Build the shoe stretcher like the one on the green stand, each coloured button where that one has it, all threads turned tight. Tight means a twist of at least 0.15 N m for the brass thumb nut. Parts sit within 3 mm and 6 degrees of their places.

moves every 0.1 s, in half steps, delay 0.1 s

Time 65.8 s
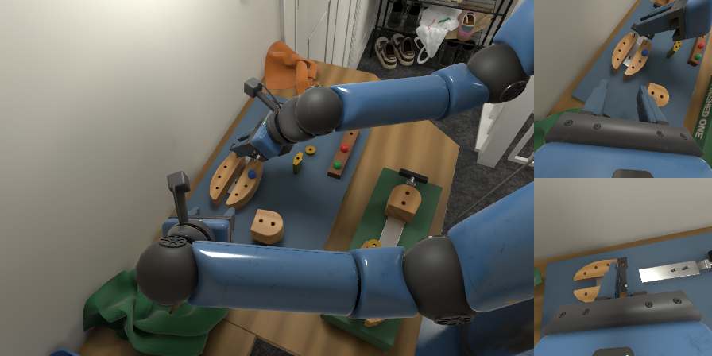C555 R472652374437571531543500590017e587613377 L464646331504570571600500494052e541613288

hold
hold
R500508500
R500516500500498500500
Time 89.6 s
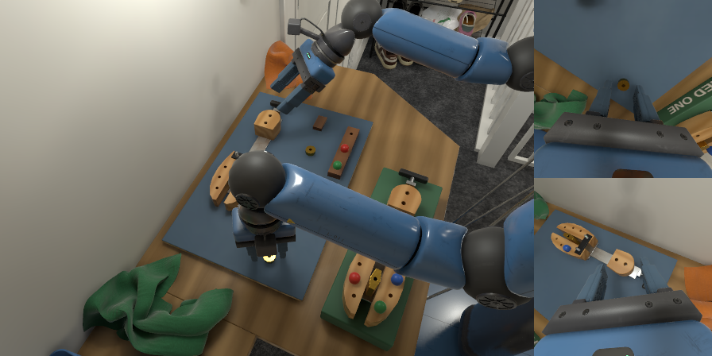C555 R493646402431571486480500598060e609620389 L487663319501600500600499509040e560619294

L500528502
L502524500
L502514500
hold
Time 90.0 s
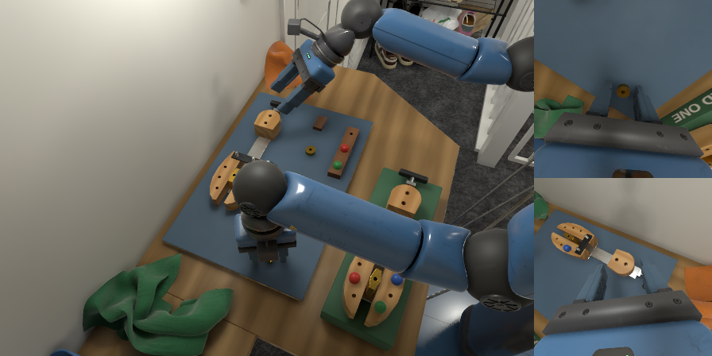C555 R493646402431571486480500598060e609620389 L487668319500600500600500509040e562619293

hold
L500498500500500500476
hold
hold
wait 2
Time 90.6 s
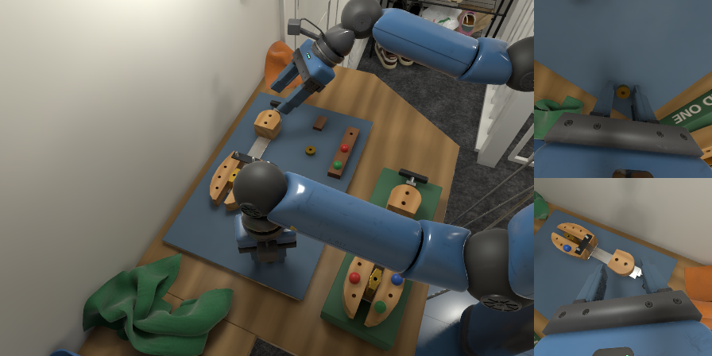C555 R493646402431571486480500598060e609620389 L487668319500600500600500509021e562619293

hold
hold
L500500500500500500494
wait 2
L500476508500498500500
L496456522500496500500
L490458554500492500500
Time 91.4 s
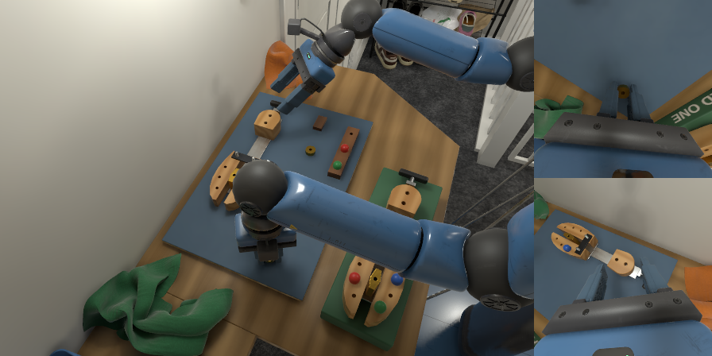C555 R493646402431571486480500598060e609620389 L486664321499600500599501510021e560619294

L486468588500488500500
R500500502 L484470604500486500500
L484470608500484500490
L484470608502484500500
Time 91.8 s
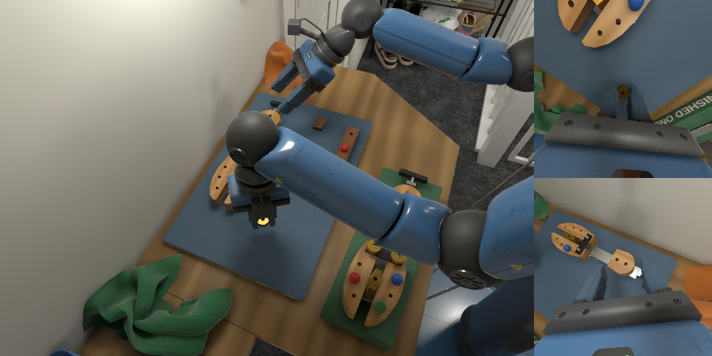C555 R493646402431571486480500598060e609620389 L483657340500600499598501519021e550615304

L484470606502484500500
L484472606502484500500
L484476598500486500500
L490500568500492500500
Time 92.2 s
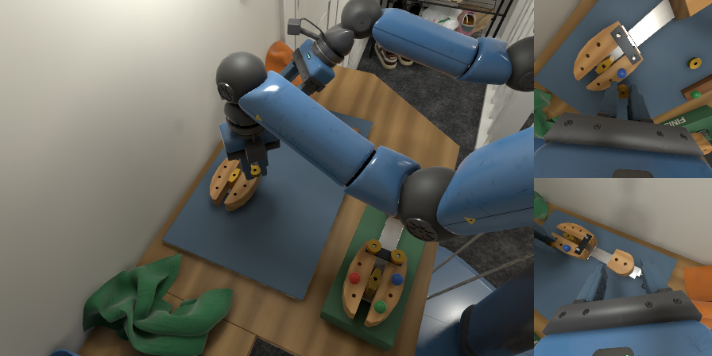C555 R493646402431571486480500598060e609620389 L480651363500600499595500531021e541607317

L494522536502496500500
L498520512
L500506502
hold
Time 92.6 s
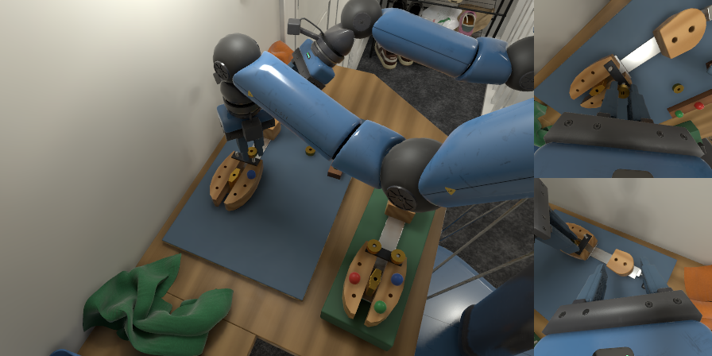C555 R493646403431571486480500598060e609620389 L479654371500600500594500534021e539605320

hold
L500506498
L502512498
L502514498500498502500
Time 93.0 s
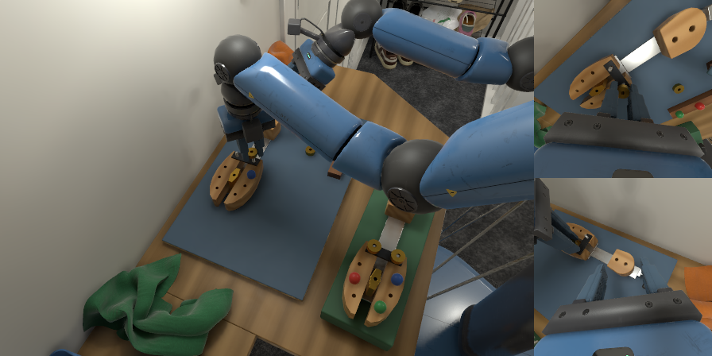C555 R493646403431571486480500598060e609620389 L479655371500600500594500534021e540606320

L500512500
L500506500500500500500
hold
hold
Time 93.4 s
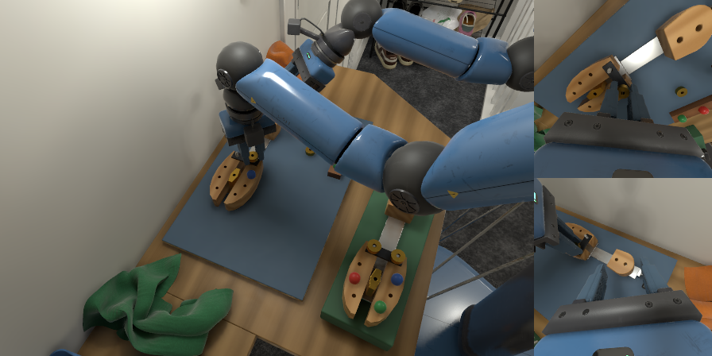C555 R493646402431571486480500598060e609620389 L479657371500600500594500535021e540606320

hold
R486512500500502500460 L500502500
R474522500500502500460 L500504500500508500500
R470526500500502500460 L500504498500546500500
R472526500 L500502498500588500500
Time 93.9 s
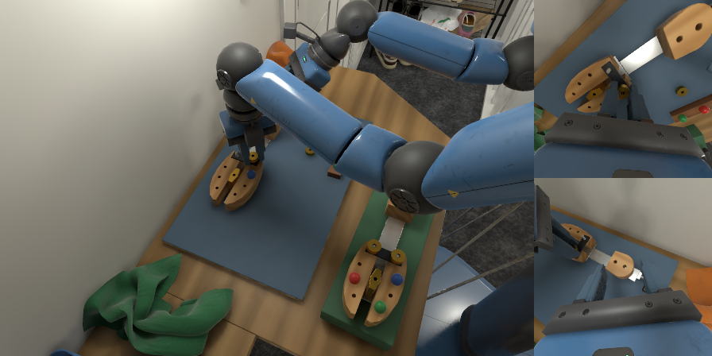C555 R489649403430571487481500598059e606619390 L479657371500600500596500528021e540606319

R482522500500502500460 L500500500500606500500
R494518500 L500500500500610500500
R500516500 L500500500500610500500
R500516500 L500500500500610500500
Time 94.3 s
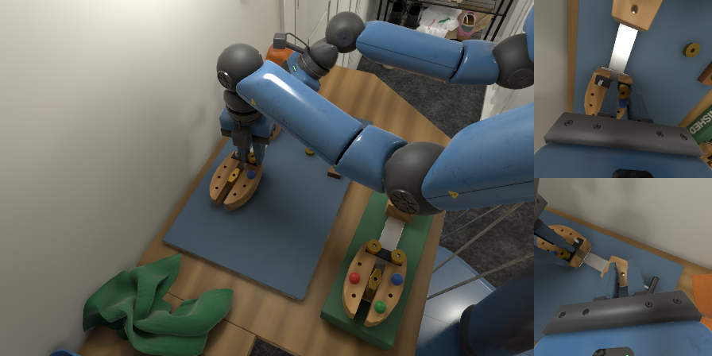C555 R486654403430571487482500598013e604619390 L479657371500600500587500450021e540606319

R500510500 L500500500500610500500
L500500500500610500500
L500500500500608500500
L500500500500608500500
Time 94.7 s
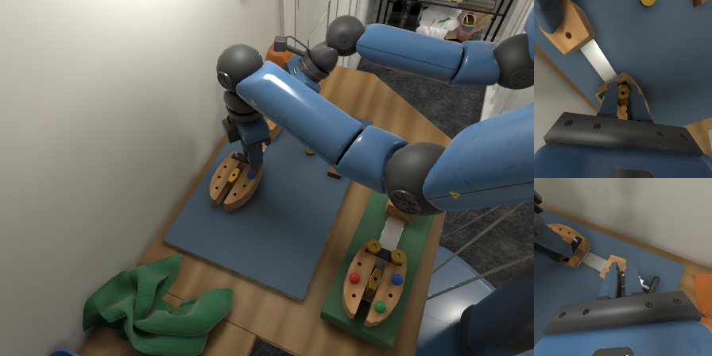C555 R486655403430570487482500598013e604619390 L479657370500600501521501402021e540606319

L500500500500610500500
L500500500500610500500
L498500500500610500500
L498500500500610500500
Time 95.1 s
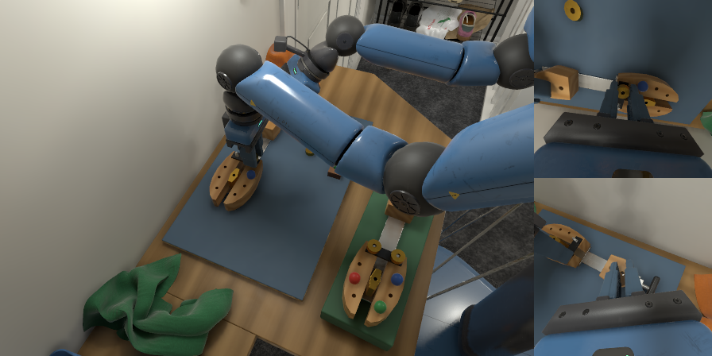C555 R486655403430570487482500598013e604619390 L479658370500600500442501418021e540606319

L498500500500610500500
L500500500500610500500
L500500500500610500500
L500500500500610500500
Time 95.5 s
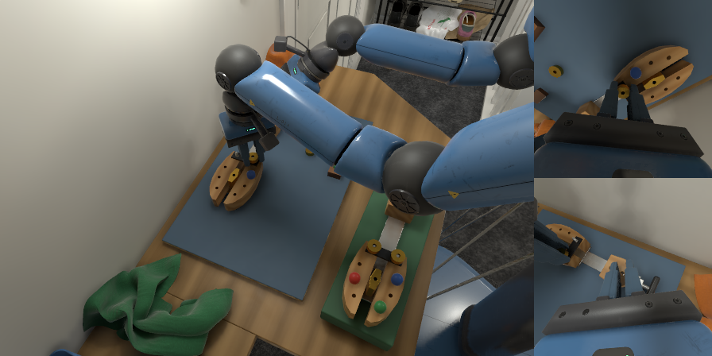C555 R486655403430570487482500598013e604619390 L479658370501600500401501489021e540606319

L500500500500610500500
L500500500500610500500
L500500502500610500500
L500500502500610500500
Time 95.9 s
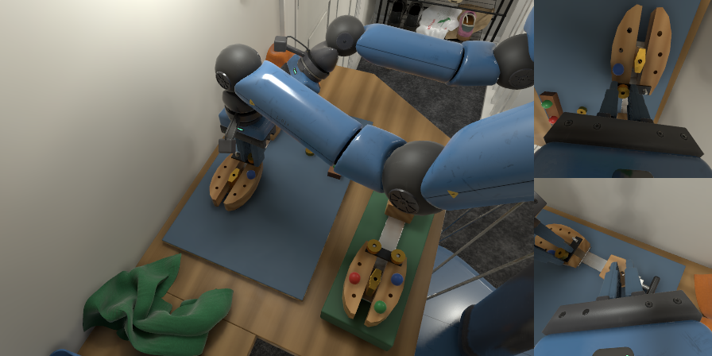C555 R486655403430570487482500598013e604619390 L479658370500600500425501566021e540606320

L500500500500610500500
L500500500500610500500
L500500500500610500500
L500500500500604500510
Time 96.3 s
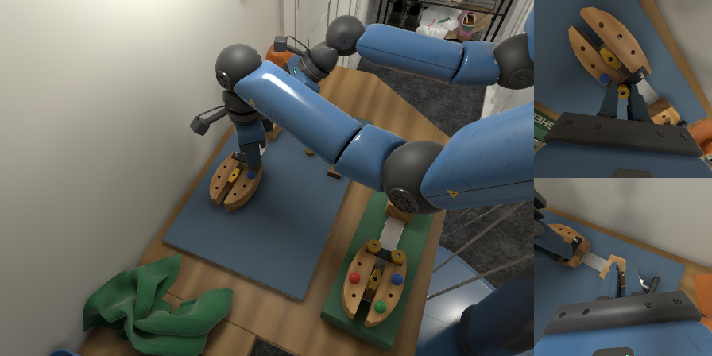C555 R486655403430570487482500598013e604619390 L479658370500600499499501600021e540606320

L500500500500564500506
L500500500500522500500
hold
hold
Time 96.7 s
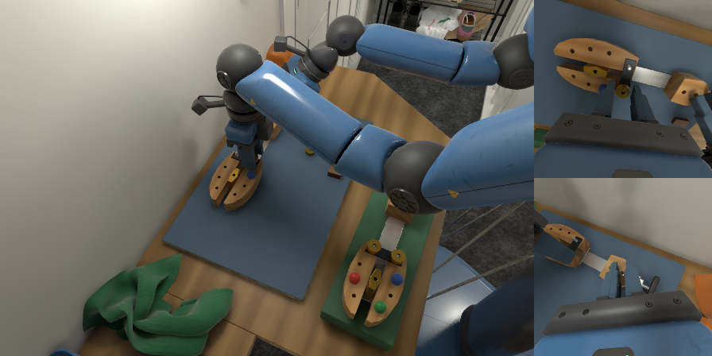C555 R486655403430570487482500598013e604619390 L479658370500600499538501593027e540606320

hold
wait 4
L498502502
hold
L498500500
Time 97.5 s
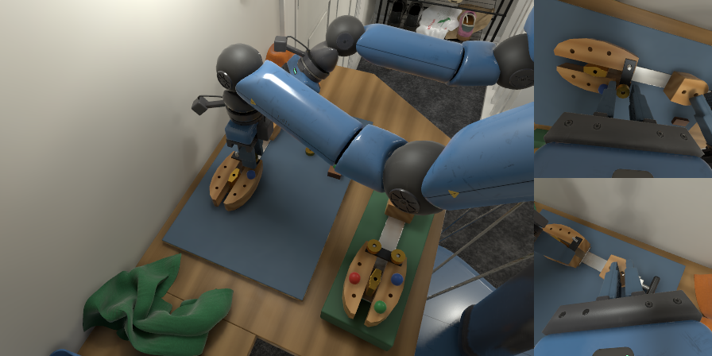C555 R486655403430570487482500598013e604619390 L479658371500600499538501593027e540606320

L498500500
hold
L498500500500492500500
L500500500500450500500
L500500500500406500500
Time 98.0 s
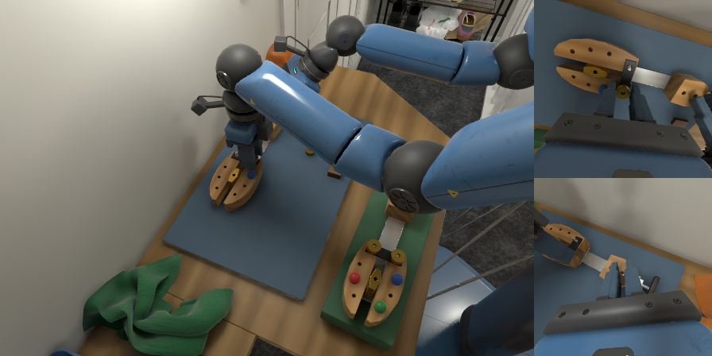C555 R486655403430570487482500598013e604619390 L479658370500600500530501595027e540606320

L500500500500388500500
L500500500500384500500
L500500500500384500500
L498500502500384498500
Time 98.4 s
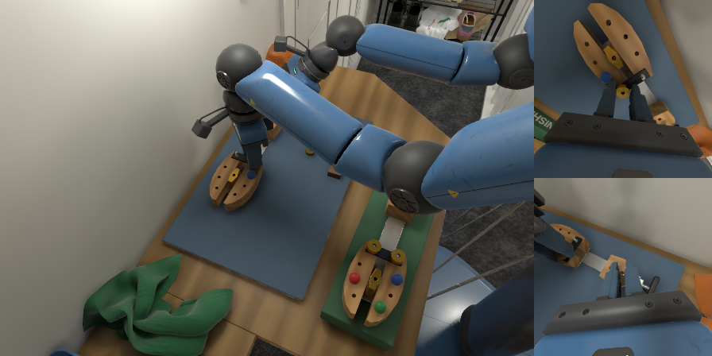C555 R486655403430570487482500598013e604619390 L479658370500600500449500586027e540606320

L498500502500384498500
L498500500500384500500
L500502500500384500500
L500502500500384500500
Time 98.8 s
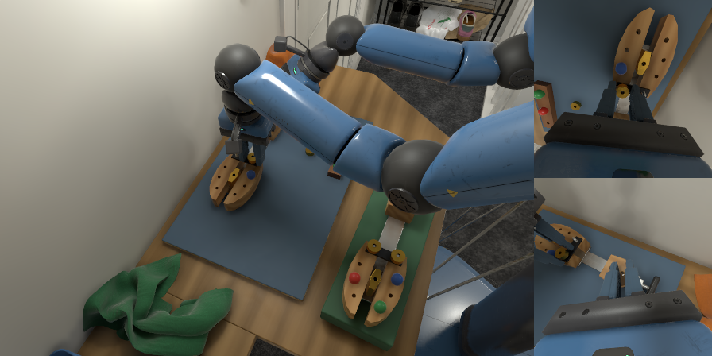C555 R486655403430570487482500598013e604619390 L479658370501600500401501514027e539606320

L500500502500384500500
L498500502500384500500
L498500500500384500500
L498500500500382500500
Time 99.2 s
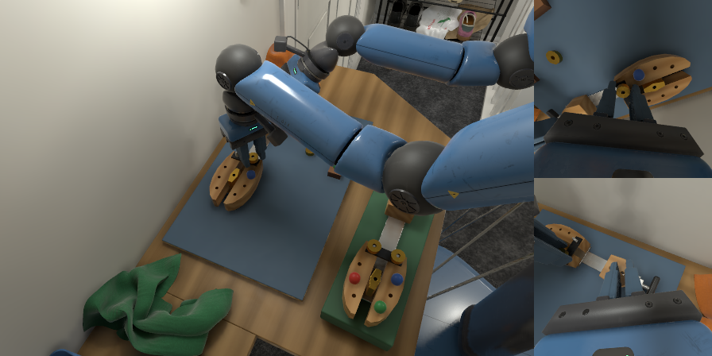C555 R486655403430570487482500598013e604619390 L479658371500600500426500433027e540606319

L500500500500382500500
L500500500500384500500
L500500500500384500500
L498500500502384500500
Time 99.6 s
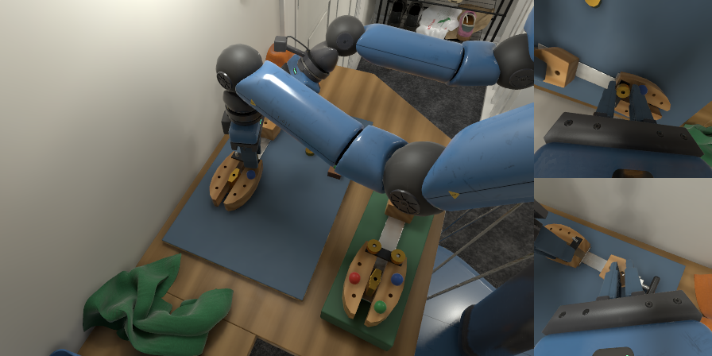C555 R486655403430570487482500598013e604619390 L479657370500600500506500400027e540606319

L498500500502384500500
L498502500500384500500
L500502502500384500500
L500500502500384500500
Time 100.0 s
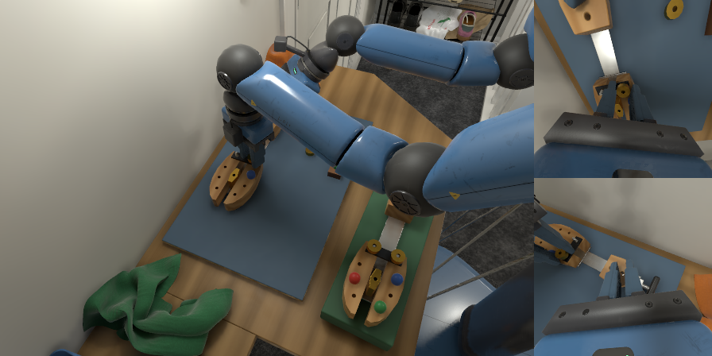C555 R486655403430570487482500598013e604619390 L479658370499600500581501442027e540606319

L498500500500382500500
L498500500500392500474
L498500500500434500500
L498500500500476500500
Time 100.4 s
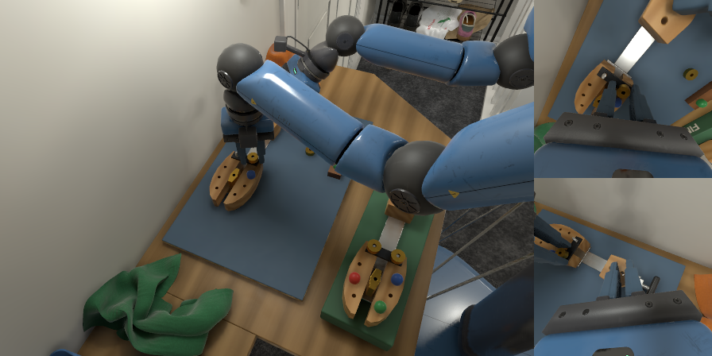C555 R486655403430570487482500598013e604619390 L479658370499600499598501519027e540606320

hold
L500500500
hold
L498500500500508500500
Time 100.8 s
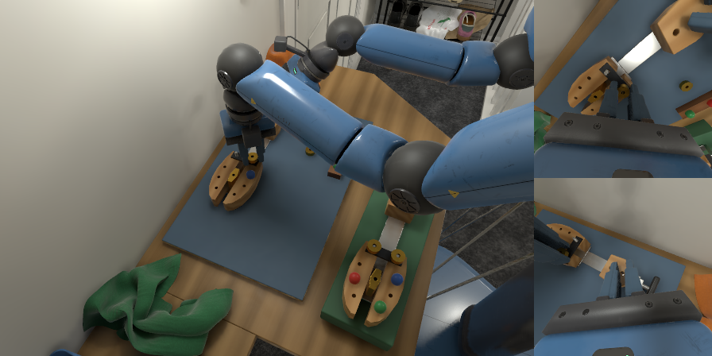C555 R486655403430570487482500598013e604619390 L479658371499600499597501524022e540606320

L498500500500550500500
L498500500500594500500
L498500500500612500500
L498500500500616500500
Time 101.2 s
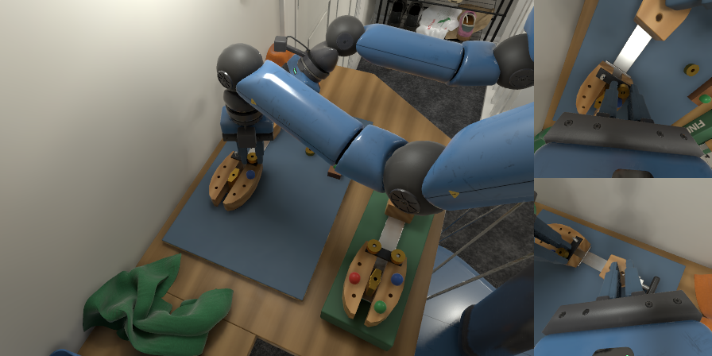C555 R486655403430570487482500598013e604619390 L479658371499600500597501476022e540606319

L498500500500616500500
L498500500500616500500
L498500500500616500500
L498500500500616500500
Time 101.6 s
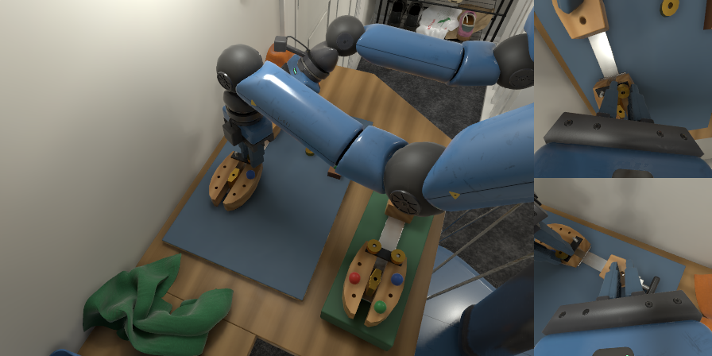C555 R486655403430570487482500598013e604619390 L479658370500600501543501410022e540606319

L498500500500618500500
L498500500500618500500
L500500500500616500500
L500500500500616500500
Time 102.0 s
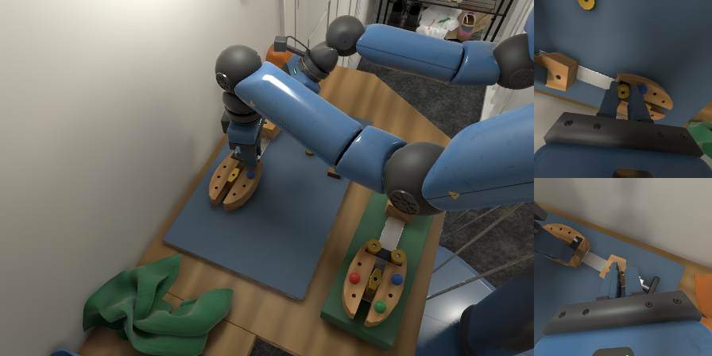C555 R486655403430570487482500598013e604619390 L479658370500600501457501410022e540606319

L500500500500616500500
L500500500500618502500
L500500500500618502500
L500500500498616500500
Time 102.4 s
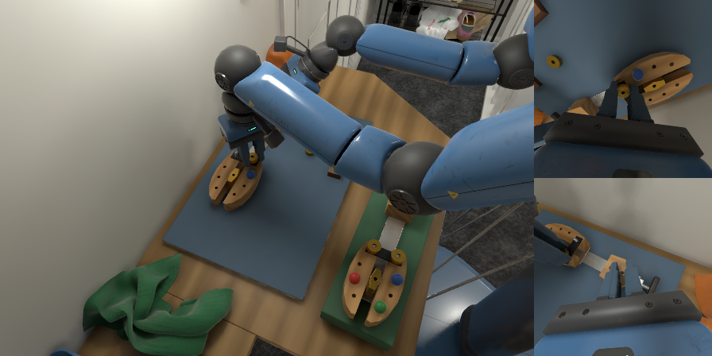C555 R486655403430570487482500598013e604619390 L479658370500600501403501477022e540606319

L500500500498616500500
L500500500500616500500
L500500500500616500500
L500500500500618500500
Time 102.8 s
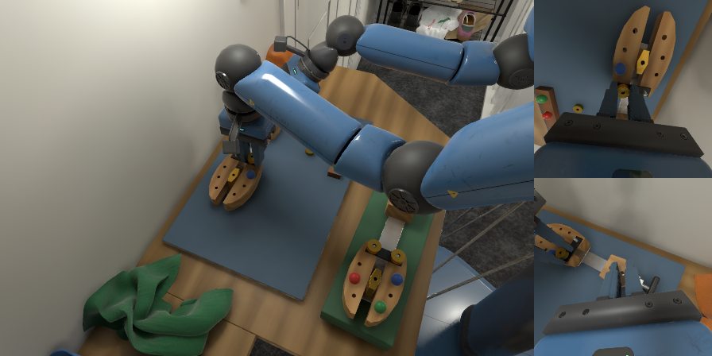C555 R486655403430570487482500598013e604619390 L479658370500600500420500561022e540606320

L500500500500618500500
L500502500500616500500
L500502500500616500500
L500502500500608500510
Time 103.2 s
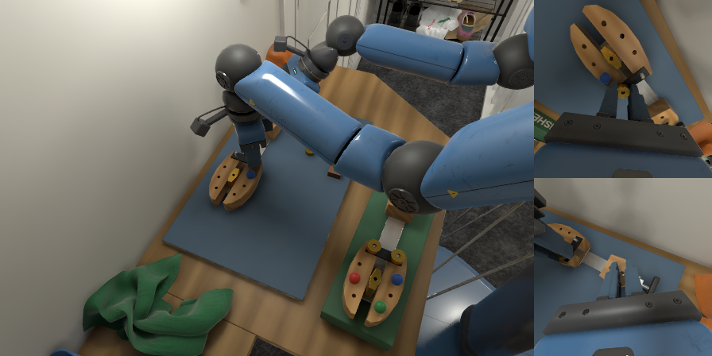C555 R486655403430570487482500598013e604619390 L479658370500600500497500600022e540606320

L500500500500568500505
hold
hold
L498500500500500500500
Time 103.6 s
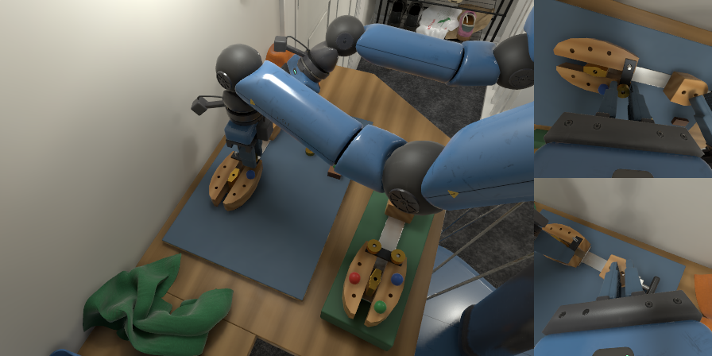C555 R486655403430570487482500598013e604619390 L479658370500600500538500593027e540606319

hold
hold
hold
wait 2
L500500502500450500500
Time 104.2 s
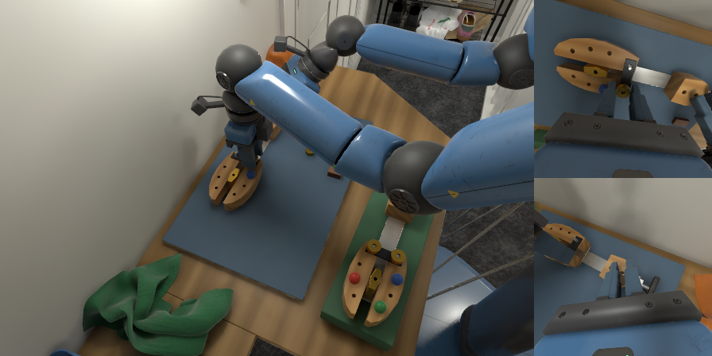C555 R486655403430570487482500598013e604619390 L479658370500600500538500593027e540606319

L500500502500400500500
L500500500500386500500
L500500500500386500500
L498502500500384498500
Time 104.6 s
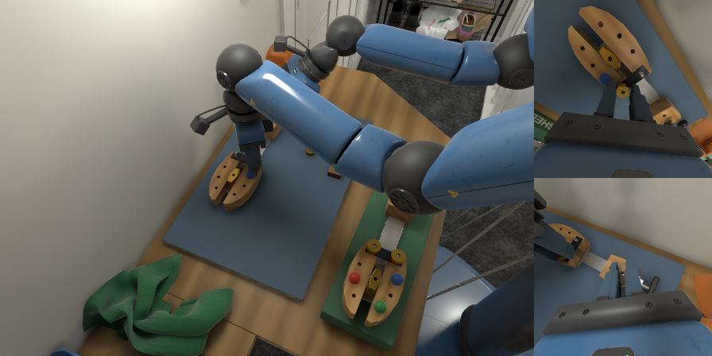C555 R486655403430570487482500598013e604619390 L479658370500600500459500591027e540606320

L498502500500382498500
L498500500500382500500
L500500502500384500500
L500500502500384500500
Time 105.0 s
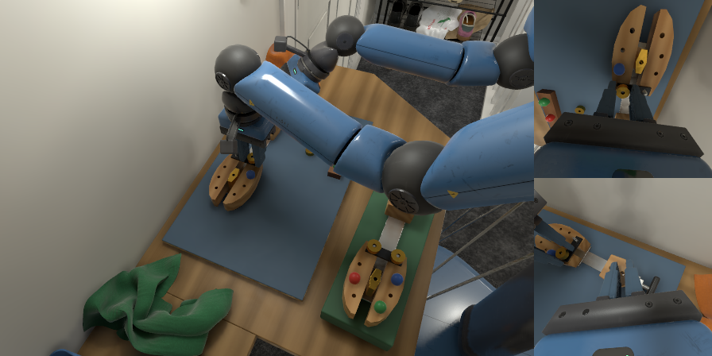C555 R486655403430570487482500598013e604619390 L479658370500600500403500525027e540606319

L500500500500384500500
L500500500500384500500
L498500500500384498500
L498500502500384498500
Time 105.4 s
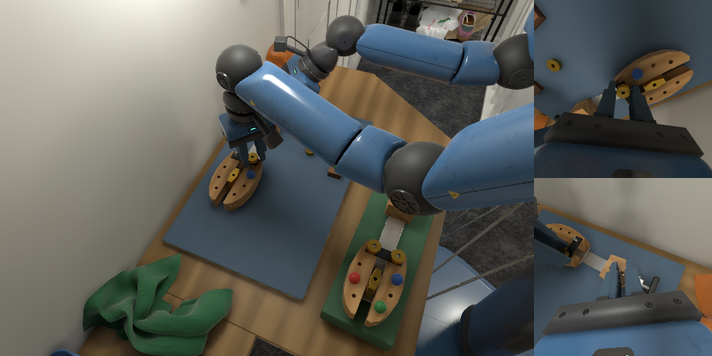C555 R486655403430570487482500598013e604619390 L479658370500600500419501441027e540606319

L498500502500382500500
L500500500500382500500
L500500500500384500500
L498500500500384500500
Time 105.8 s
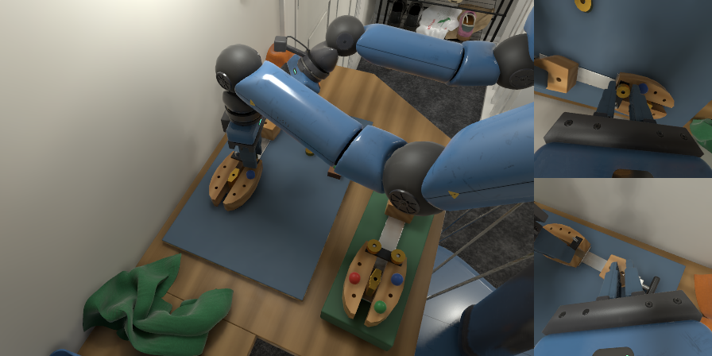C555 R486655403430570487482500598013e604619390 L479658370500600501495500400027e540606319

L498500500500384500500
L500500500500384500500
L500500500500384500500
L498502500500384500500
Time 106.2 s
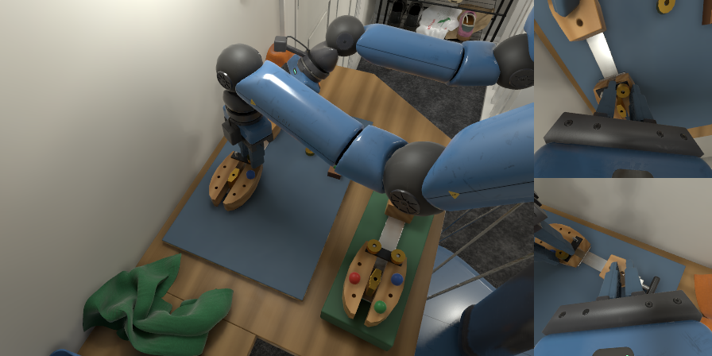C555 R486655403430570487482500598013e604619390 L479657370499600500574500433027e540606319

L498500500500384500500
L500500500500384500500
L500500502500392500474
L498500502500432500500
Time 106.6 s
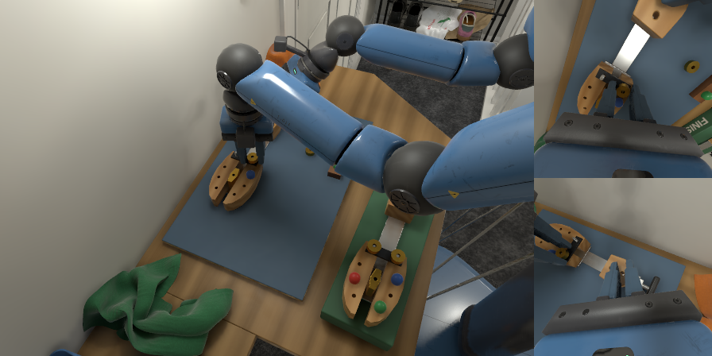C555 R486655403430570487482500598013e604619390 L479658370500600500599500513027e540606320

L498500500500476500500
hold
hold
hold
L500500500500508500500
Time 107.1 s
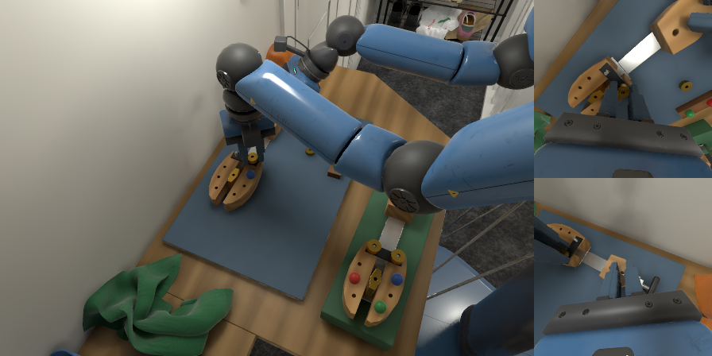C555 R486655403430570487482500598013e604619390 L479657371500600500597500523022e540606320

L500502500500550500500
L500502500500594500500
L498502500500612500500
L498502500500616500500
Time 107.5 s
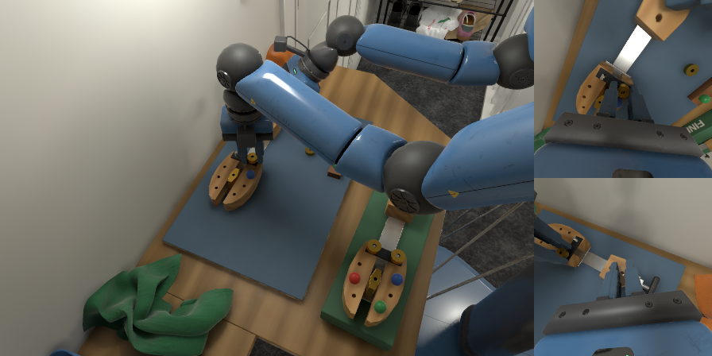C555 R486655403430570487482500598013e604619390 L479657371499600500597501476022e540606319

L498502500500616500500
L498502500500616500500
L498502500500616500500
L498502500500616500500
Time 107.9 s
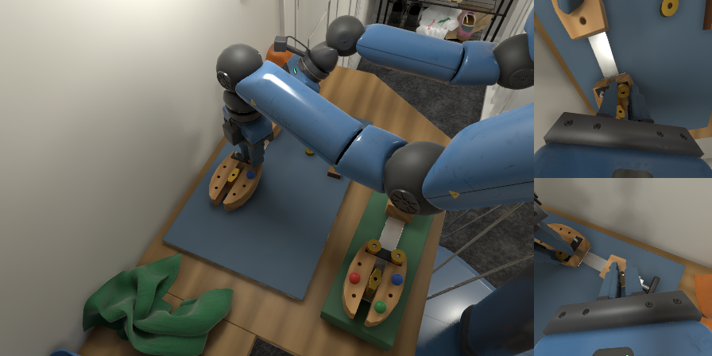C555 R486655403430570487482500598013e604619390 L479657371500600500543501410022e540606319

L498502500500618500500
L498502500500618500500
L498502500500616500500
L498502500500616500500
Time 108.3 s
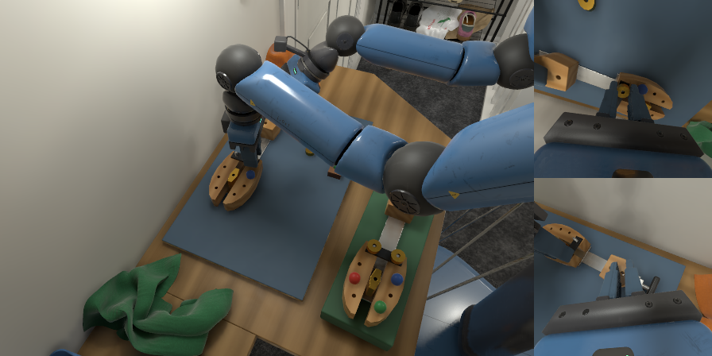C555 R486655403430570487482500598013e604619390 L479657370500600501457501410022e540606319

L498502502500616500500
L498502502500616500500
L500502502500618500500
L500502502500618500500
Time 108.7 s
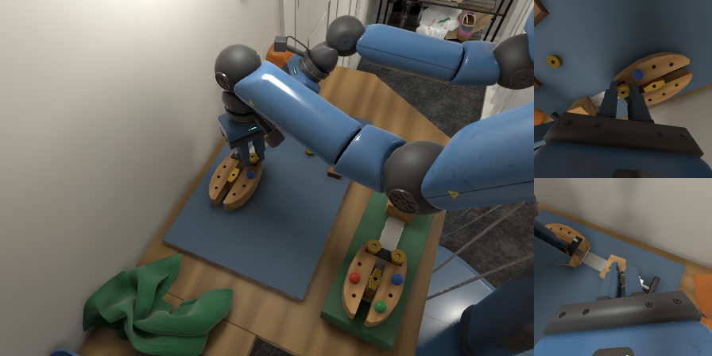C555 R486655403430570488482500598013e604619390 L479658370501600500403501476022e539606320

L500502502500616500500
L500502500500616500500
L500502500500618500500
L500502500500618500500
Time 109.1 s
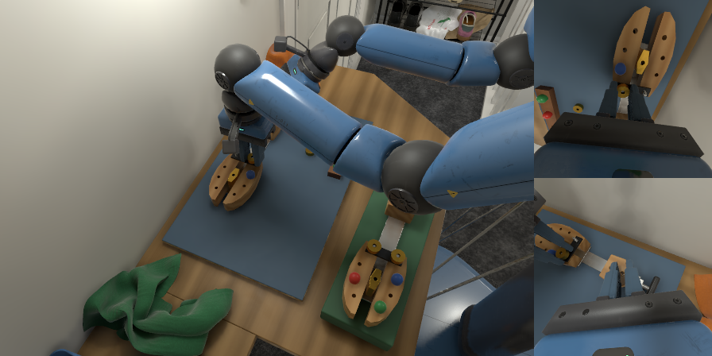C555 R486655403430570487482500598013e604619390 L479658370501600500421501561022e539606320

L500502500500616500500
L500502500500616500500
L500502500500616500500
L500502500500608500510
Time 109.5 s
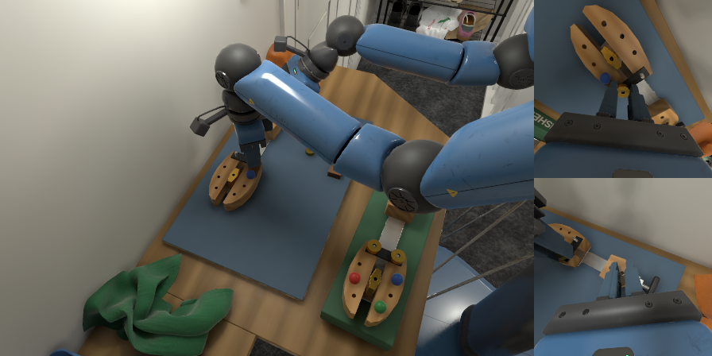C555 R486655403430570487482500598013e604619390 L479658370500600499497501600022e539606320

L500502500500568500505
hold
hold
hold
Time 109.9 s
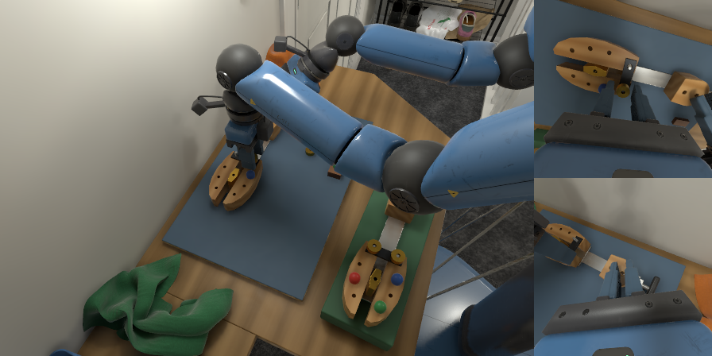C555 R486655403430570487482500598013e604619390 L479658370500600499538501593027e540606320

L498500500500500500500
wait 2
L500500502500450500500
L500500502500400500500
L498500500500386500500
